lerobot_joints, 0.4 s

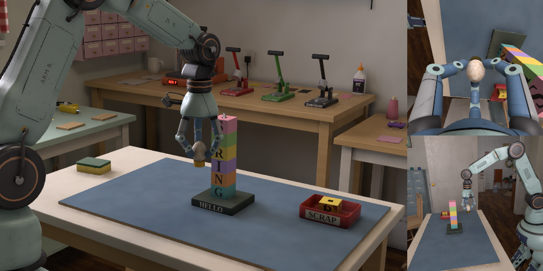R joints 16 14 98 3 60 8, 447 -130 187, 0 0 -100, 90 -43 0, 31, tips 0 -23 145, 21 12 145, -20 11 145. Torso joints 266. Base. Camera -663 -801 586, 83 49 -27, 51 -86 1
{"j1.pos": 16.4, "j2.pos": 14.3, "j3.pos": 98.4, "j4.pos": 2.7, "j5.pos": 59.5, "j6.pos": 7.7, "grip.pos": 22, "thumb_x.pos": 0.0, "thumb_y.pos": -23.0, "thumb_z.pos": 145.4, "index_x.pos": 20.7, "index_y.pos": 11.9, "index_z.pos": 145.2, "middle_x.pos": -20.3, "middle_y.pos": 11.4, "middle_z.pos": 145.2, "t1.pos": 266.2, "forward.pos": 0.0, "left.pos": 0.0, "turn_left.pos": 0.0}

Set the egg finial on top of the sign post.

{"j1.pos": 16.0, "j2.pos": 15.3, "j3.pos": 87.5, "j4.pos": 2.4, "j5.pos": 69.4, "j6.pos": -7.9, "grip.pos": 11, "thumb_x.pos": 0.0, "thumb_y.pos": -4.0, "thumb_z.pos": 136.4, "index_x.pos": -3.6, "index_y.pos": -2.1, "index_z.pos": 131.5, "middle_x.pos": 4.0, "middle_y.pos": -2.2, "middle_z.pos": 131.5, "t1.pos": 266.3, "forward.pos": 0.1, "left.pos": 0.2, "turn_left.pos": 0.0}
